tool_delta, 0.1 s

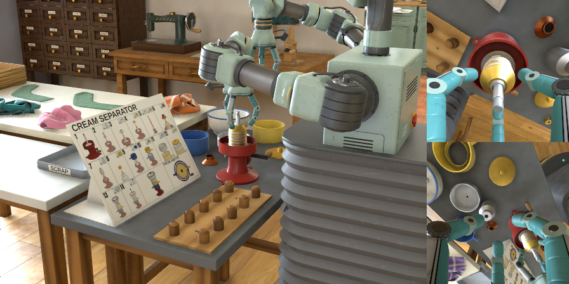R 167 375 1884, 1 100 0, -2 0 -100, 46, tips 0 -30 146, 27 16 146, -27 16 146. L 76 494 1688, 0 100 0, -56 0 83, 65, tips 0 41 146, 35 -20 146, -36 -20 147. Base. Camera 675, 0 32 95, 100 0 0

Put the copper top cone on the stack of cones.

R463515552500499501501t500500500i500500500m500500500 L502498459500500499502t500501500i501500500m499499500 B500500500
